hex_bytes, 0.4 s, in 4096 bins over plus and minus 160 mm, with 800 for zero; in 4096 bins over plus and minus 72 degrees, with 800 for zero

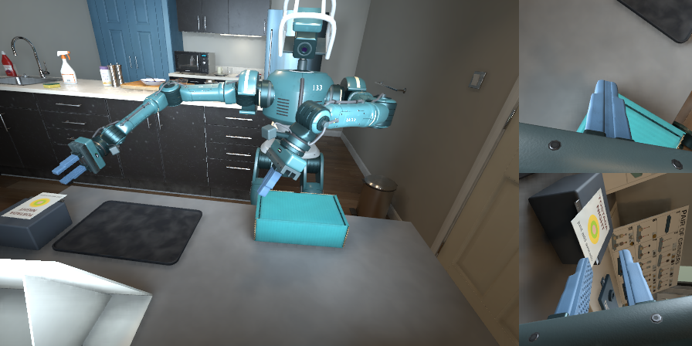R -565 361 626, -30 29 -91, -2 -95 -30, 30. L 26 308 505, -49 86 -15, -27 1 96, 0. Base. Camera 477, 2 46 89, 100 -5 0

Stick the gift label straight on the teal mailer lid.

8216CC85E75B7FE830BA6800800800800800800FEF800800800
